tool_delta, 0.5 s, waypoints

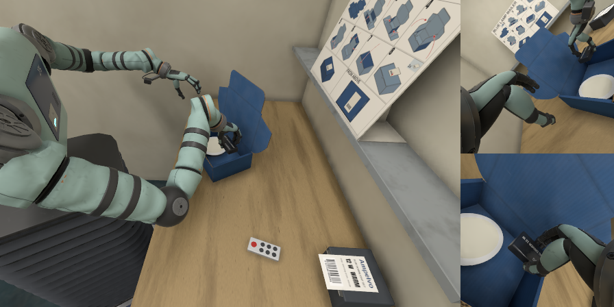R 11 498 586, 0 100 0, 87 0 48, 35, tips 13 14 105, 18 61 105, 4 61 106. L -151 412 796, 42 90 -5, -90 43 9, 61, tips 13 -2 104, 17 -76 105, 3 -76 105. Base. Camera 1405, 2 68 73, 100 -3 0

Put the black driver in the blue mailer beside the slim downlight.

R500498565500500500485t501521495i499486496m500492498 L500500500500500500501t500500500i500501500m500500500 B500500500
